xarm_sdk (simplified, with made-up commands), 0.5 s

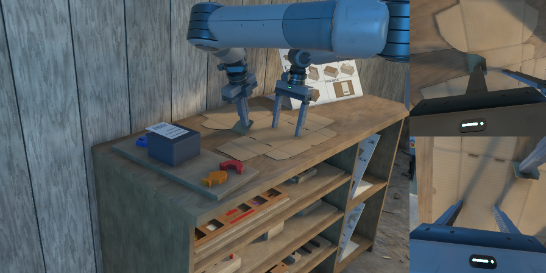R 610 -51 16, -2 13 -99, 99 15 0, 91. L 685 80 41, 4 -29 -96, 16 -94 29, 0. Base. Camera -346 960 583, 75 -52 -41, -56 -83 3
right.set_servo_cartesian([609.6, -50.6, 16.1, -180.0, -7.7, 98.9])
right.set_gripper_position(604)
left.set_servo_cartesian([685.0, 80.1, 41.3, 163.2, 0.3, 9.3])
left.set_gripper_position(0)
base.move(0.0, 0.0, 0.0)

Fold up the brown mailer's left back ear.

right.set_servo_cartesian([608.5, -50.8, 5.0, -179.7, -8.0, 99.0])
left.set_servo_cartesian([687.9, 63.5, 21.3, 164.8, 0.2, 9.2])
base.move(-0.1, 0.2, 0.0)
